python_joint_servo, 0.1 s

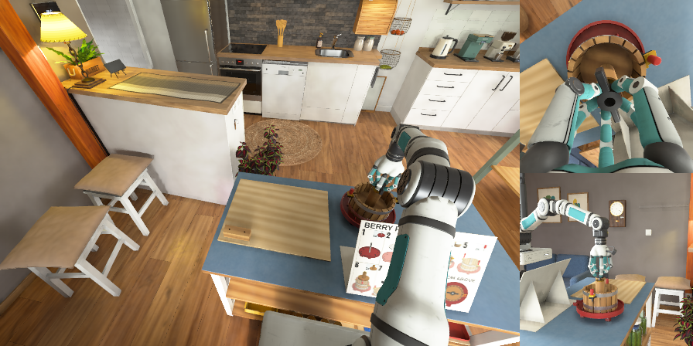R joints 16 54 56 -2 69 155, 737 -200 216, 0 -3 -100, -99 -17 0, 31, tips 0 -21 146, 25 -8 147, 15 22 147, -13 17 146, -18 -5 145. Torso joints 726. Base. Camera 25 201 877, 71 13 -69, 18 -98 0
arm.servo_j([0.277, 0.940, 0.979, -0.034, 1.211, 2.708])
arm.gripper.move(0.031)
arm.move_thumb(0.000, -0.021, 0.146)
arm.move_index(0.025, -0.008, 0.147)
arm.move_middle(0.015, 0.022, 0.147)
arm.move_ring(-0.013, 0.017, 0.146)
arm.move_little(-0.018, -0.005, 0.145)
torso.move(0.726)
base.move(0.000, 0.000, 0.000)

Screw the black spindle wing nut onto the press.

arm.servo_j([0.276, 0.950, 0.963, -0.035, 1.223, 2.877])
arm.gripper.move(0.016)
arm.move_thumb(0.001, 0.002, 0.133)
arm.move_index(-0.014, 0.009, 0.115)
arm.move_middle(-0.006, -0.011, 0.121)
arm.move_ring(0.011, -0.004, 0.126)
arm.move_little(0.004, -0.001, 0.132)
